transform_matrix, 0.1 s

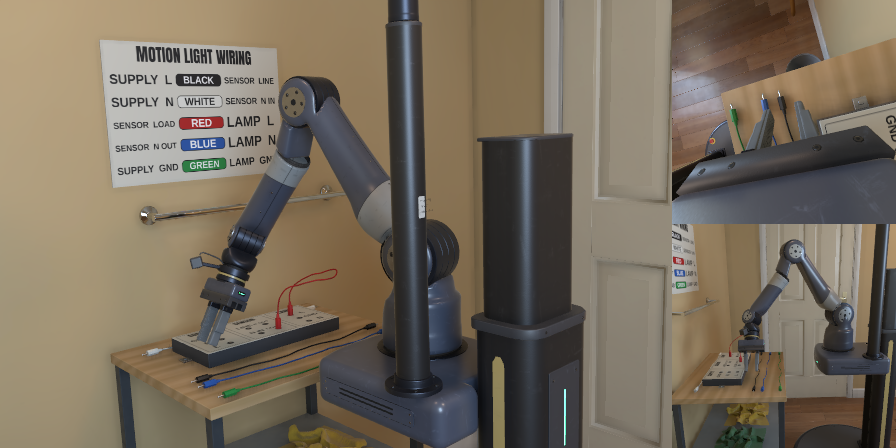R 470 209 87, -1 50 -87, 100 1 -1, 33. Base. Camera -751 886 516, 75 -64 -15, -65 -76 -4
matrix: -0.001 1.000 -0.008 0.470 0.867 0.005 0.499 0.209 0.499 -0.006 -0.867 0.087; gripper: 0.033
base: 0.000 0.000 0.000

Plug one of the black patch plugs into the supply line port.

matrix: 0.001 1.000 -0.010 0.464 0.779 0.006 0.627 0.222 0.627 -0.008 -0.779 0.071
